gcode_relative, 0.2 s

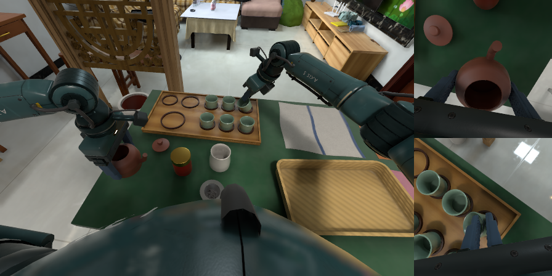R 659 -65 68, 29 31 -90, 76 -65 2, 12. L 317 264 81, -1 -1 -100, -100 -8 1, 86. Base. Head 8 50. Camera 105 11 459, 64 9 -76, 14 -99 0

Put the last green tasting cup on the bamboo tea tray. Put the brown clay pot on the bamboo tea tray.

T1 G91 G1 X-0.3 Y0.4 Z-0.2 A0.2 B0.2 C-0.2 S51.8
T2 G91 G1 X0.0 Y0.0 Z0.0 A0.0 B0.0 C0.0 S82.5
